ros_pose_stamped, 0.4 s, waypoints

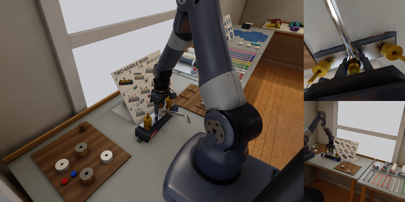R 396 -177 95, 0 0 -100, -2 100 0, 41. Base. Camera 56 388 655, 45 -65 -61, -81 -59 3
pose: {position: {x: 0.3965, y: -0.1767, z: 0.0945}, orientation: {x: -0.008, y: 1.000, z: 0.001, w: 0.001}}
gripper: {position: 0.0407}
base: {forward: 0.0000, left: 0.0000, turn_left: 0.000}

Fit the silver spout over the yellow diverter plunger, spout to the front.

pose: {position: {x: 0.3963, y: -0.1773, z: 0.0931}, orientation: {x: -0.009, y: 1.000, z: 0.000, w: 0.000}}
gripper: {position: 0.0527}
